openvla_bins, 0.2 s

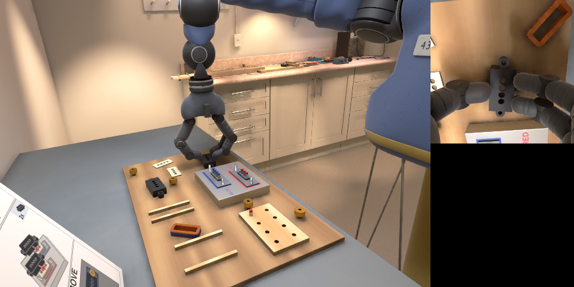R -22 36 722, 6 93 36, 96 -15 23, 23, tips 0 -24 159, 15 22 160, -15 22 160. Camera 319, -6 -93 -36

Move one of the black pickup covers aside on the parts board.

128 129 128 128 128 128 14 128 128 128 128 128 128 128 128 128
